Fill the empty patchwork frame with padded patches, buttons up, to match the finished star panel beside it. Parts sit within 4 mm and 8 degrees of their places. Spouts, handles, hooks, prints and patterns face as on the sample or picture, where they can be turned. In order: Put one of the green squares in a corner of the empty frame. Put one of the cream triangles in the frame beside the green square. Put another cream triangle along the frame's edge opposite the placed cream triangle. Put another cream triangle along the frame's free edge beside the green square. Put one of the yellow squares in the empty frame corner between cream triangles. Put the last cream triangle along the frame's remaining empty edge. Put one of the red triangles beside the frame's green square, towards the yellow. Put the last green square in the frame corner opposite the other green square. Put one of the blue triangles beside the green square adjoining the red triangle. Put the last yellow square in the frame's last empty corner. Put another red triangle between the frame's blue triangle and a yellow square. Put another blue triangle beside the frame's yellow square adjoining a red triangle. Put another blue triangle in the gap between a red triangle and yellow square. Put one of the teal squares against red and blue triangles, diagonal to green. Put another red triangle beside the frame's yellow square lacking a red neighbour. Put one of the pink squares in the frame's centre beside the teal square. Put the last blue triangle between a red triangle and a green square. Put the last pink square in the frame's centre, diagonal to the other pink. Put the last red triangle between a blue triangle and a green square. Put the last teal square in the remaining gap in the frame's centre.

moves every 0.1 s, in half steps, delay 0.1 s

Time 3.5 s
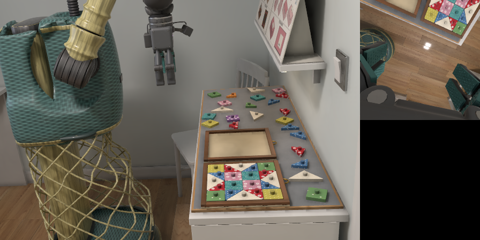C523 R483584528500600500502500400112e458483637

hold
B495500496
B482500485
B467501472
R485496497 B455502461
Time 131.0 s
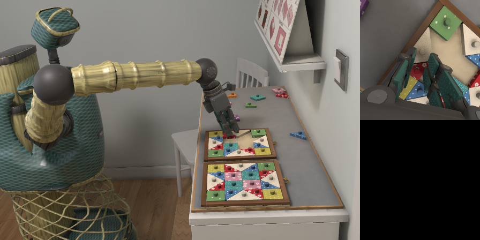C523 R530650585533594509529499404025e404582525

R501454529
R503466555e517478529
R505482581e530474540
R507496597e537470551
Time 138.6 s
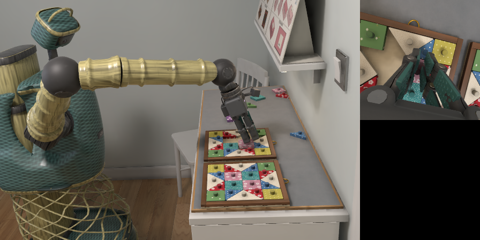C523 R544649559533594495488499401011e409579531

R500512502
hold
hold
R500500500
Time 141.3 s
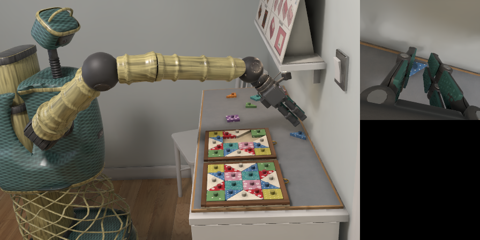C523 R587642576566575495493499400026e433582549

hold
hold
hold
hold
R506522501
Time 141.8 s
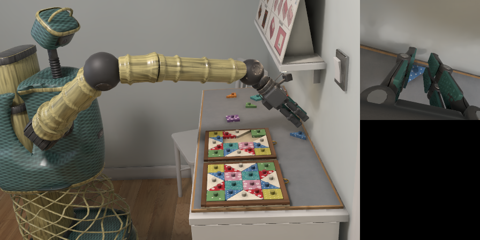C523 R588643577568573494492500400026e434582550

R513542501
R512542499e514518499
R506524499
R502508500
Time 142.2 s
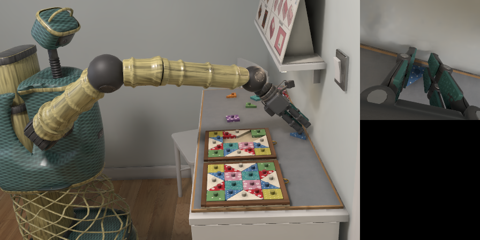C523 R590650577568573494492499400026e437584550

hold
hold
hold
hold
hold
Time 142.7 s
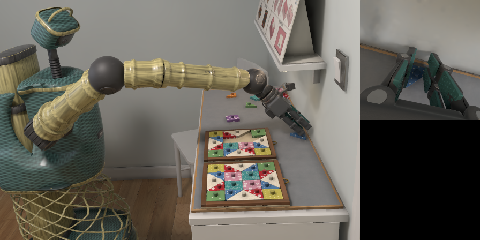C523 R591651577568573494492499400026e437585550

R499500502500500500474
hold
hold
R500498500
hold
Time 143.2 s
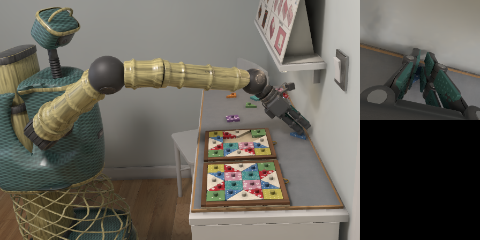C523 R590651577568573494492499400012e437585550

hold
R498490500
R496472501
R492458502498504499500
R490454502498514500500
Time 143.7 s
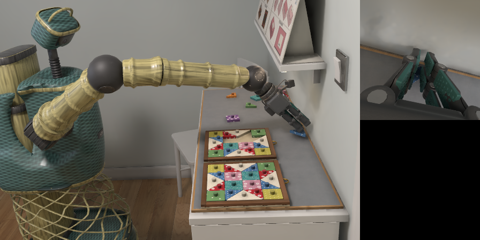C523 R590647577568573494492500400012e436584550

R484462504500526500500e491458537
R474476504500534500500e491452546
R466488504498536500500e488448550
R462494505498536500500
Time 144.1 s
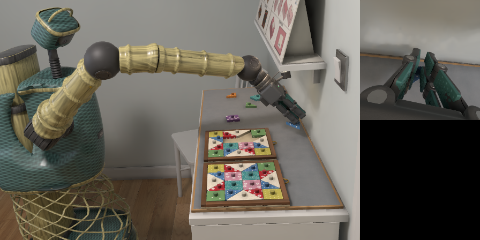C523 R585641577566573480472499404012e434575557

R460500506500538502500
R460500504500538502500
R460500504500538500500
R458500506498538500500e500472551
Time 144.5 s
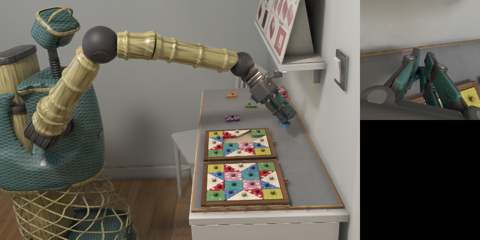C523 R577640577558573463447500415012e432565568

R458500506499540502500
R460502504500538502500
R460500506500538502500
R458500506500538502500e507488544
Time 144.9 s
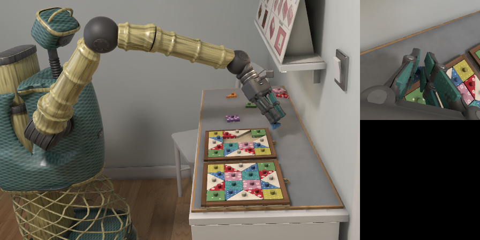C523 R568640578546572448425500434012e431560579

R460500506500538500500e508492539
R460502506498538500500e509494539
R460500506500538502500
R460500506500538502500
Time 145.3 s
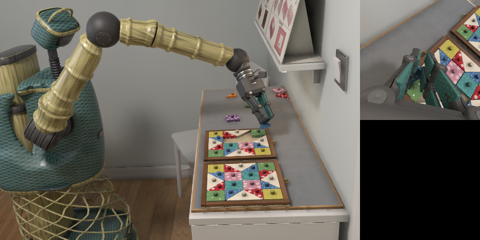C523 R559640579530572437410500457012e432557588

R460502506500538502500
R458502506500538500500
R461502508500538500500e512502524
R465506507500538502500e517508520
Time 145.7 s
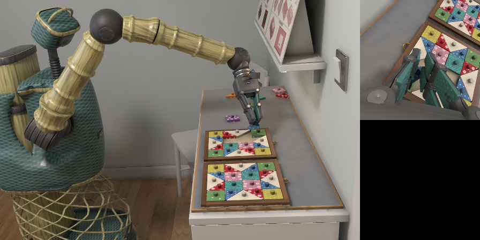C523 R550640580511572432401501484012e433556595

R474514502500534502500e519512518
R482522502500526502500e520514514
R488518503500516500500e515512509
R494508501
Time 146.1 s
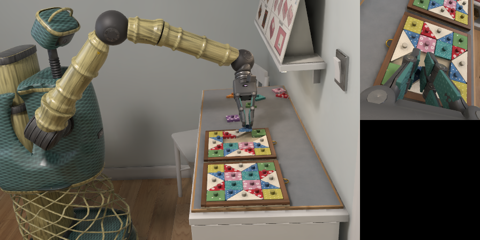C523 R545643581495572431400500507012e437558599

hold
hold
hold
R500508502
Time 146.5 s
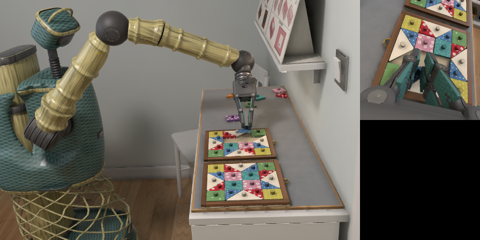C523 R544644581495572431400501508012e437558600

R500514502
R502518501
R500520502
R501518504
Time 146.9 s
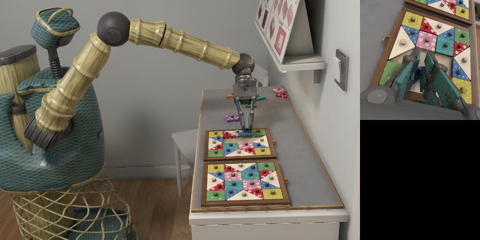C523 R545647581495572431400501508012e438559600

R501514506
hold
R500502502
hold
hold
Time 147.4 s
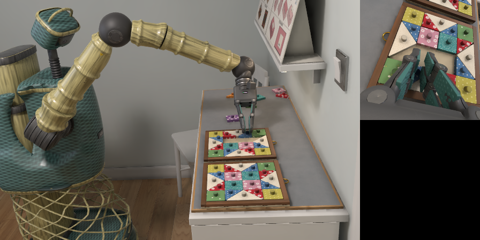C523 R545649582495572431400501508012e439560601

R500500500500500502513
hold
hold
hold
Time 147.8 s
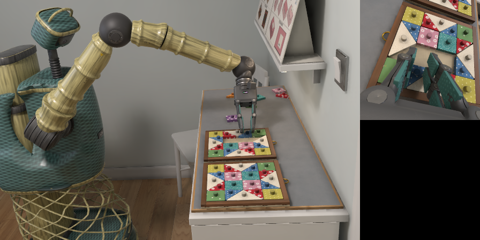C523 R545649582494572431400500508024e439560601

R500490500
R500474500e495494495
R505458511500496500500e489490498
R513454528500486500500e487486507
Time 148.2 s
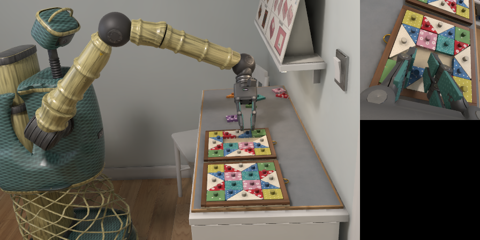C523 R545646582494572431400500508025e439559600

R525464552500474500500e488486517
R535480574500468500500e496492526
R541494591500464500500e503498530
R545500598500462500500e508502533
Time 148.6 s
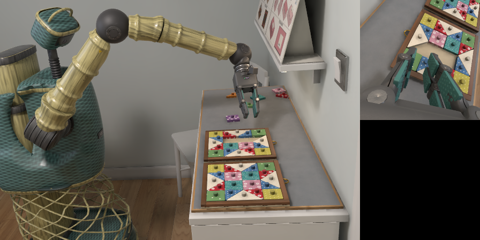C523 R551639595508572432401499488025e437557604

R546498602500462500500e510504533
R546498604500462500500e512506532
R546500602500462500500e511508530
R546502602502462500500e513512528
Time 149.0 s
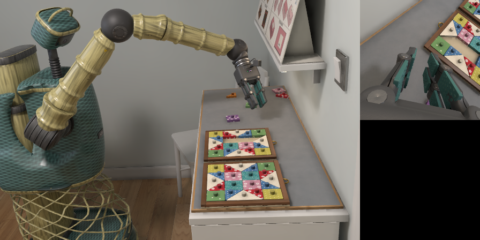C523 R561639617526572436408498461025e439558611

R547500602502462500500e515514527
R547500602501462498500e517514527
R546500602501462498500e518516524
R546498602500462500500e522520523
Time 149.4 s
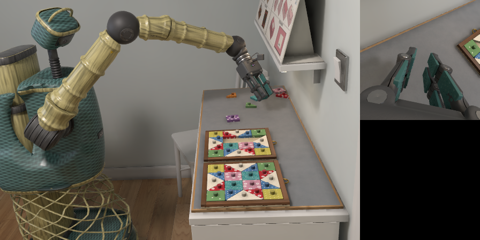C523 R571639640543573446423499437025e443561618

R548500604500462500500e524526523
R548500604502462500500e524528523
R546500602502462500500e526530521
R546498602501462498500e528532522
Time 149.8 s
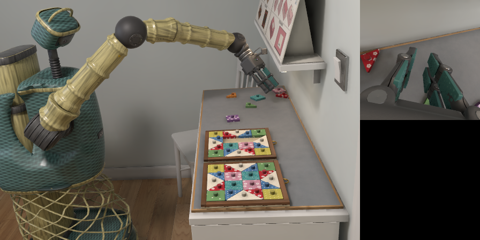C523 R580639662555573460443498418025e448567624

R546500602501462498500e530536522
R546500604502460500500e532542523
R545502598502460500500e532544523
R542506587501462498500e530544515
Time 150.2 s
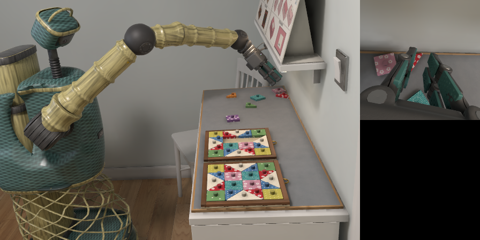C523 R590639685564574478469499405025e454575629

R532510571501466498500e527538508
R523516550502474500500e521532501
R513514528500482500500e514520497
R506506509e505508495
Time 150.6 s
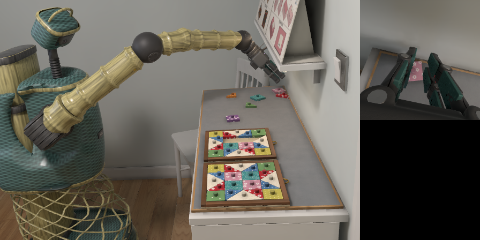C523 R596642699567574493490499400025e460584632

R502500500501498498500e501502494
hold
hold
R500490500
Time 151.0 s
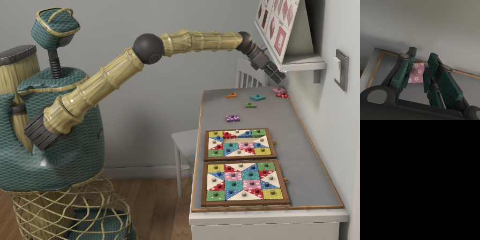C523 R596642699568573494493499400025e461585632

R500484498
R500496498
R500516500
R500518500
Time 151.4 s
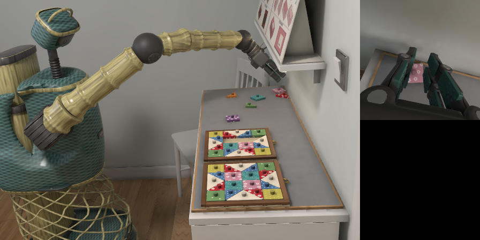C523 R596641699568573495493499400025e461584632

R500506500
hold
hold
hold
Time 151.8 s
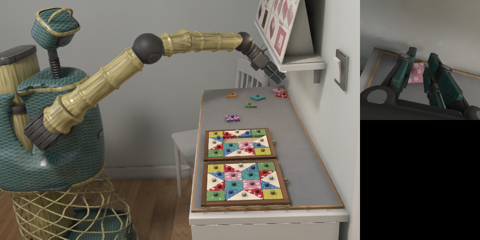C523 R596643699568573494493499400025e461585632

hold
R500486500
R500480502500498498500
R500494502
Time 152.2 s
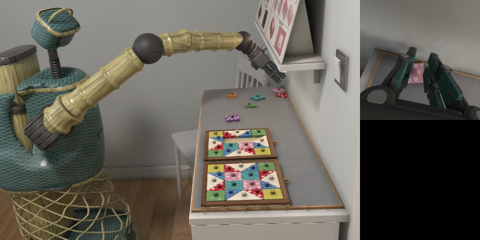C523 R597641699568573495493499400025e461585632

R500514500
R500516500
hold
hold
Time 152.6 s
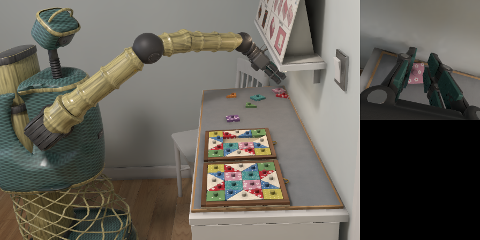C523 R597643699568573495493499400025e461584632

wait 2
R500500500
hold
R500502500
hold
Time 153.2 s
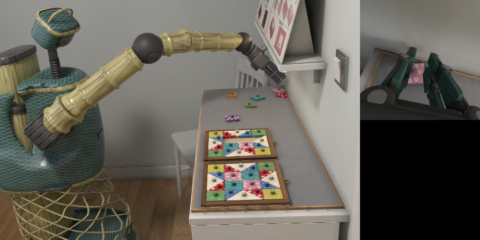C523 R597643699568573495493499400025e461584632

hold
hold
R500486500
R500478500
R498492500500502500500
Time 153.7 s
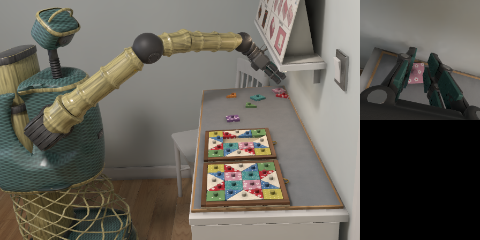C523 R597642699568573495494499400025e460584632

R500514500
R500516502e507508494
R500506500e504506493
Re501500498
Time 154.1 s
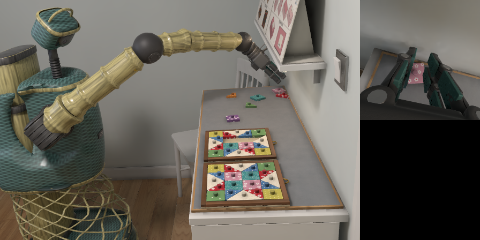C523 R596643700568573494493499400025e461585632

hold
R500502502
R502522501
R504540501500500502500
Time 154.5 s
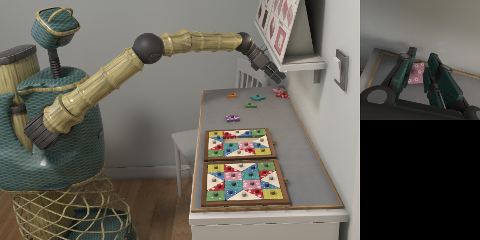C523 R597643699568573494493499400025e461585632

R504540501
R504524499
R500510500
hold
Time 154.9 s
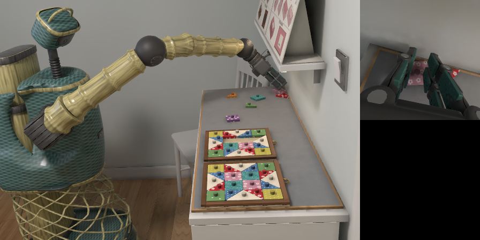C523 R598650699568573494493499400025e463587633

hold
hold
R500498500500500500475
hold
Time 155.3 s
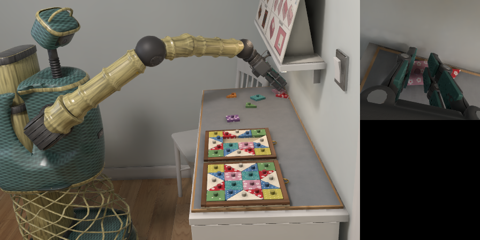C523 R597651699568573494493499400025e463587633

hold
hold
R500498500
R500482500
R498464499
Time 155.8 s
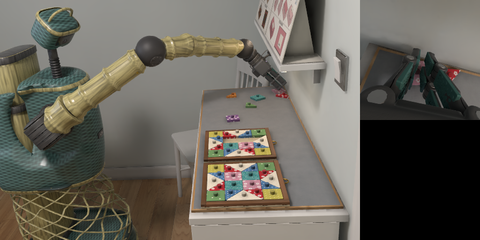C523 R598651699568573494493499400012e463587633

R490454484500502500500
R481456465e481468465
R467466442500504500500e474456445
R459480424500506500500e465448434
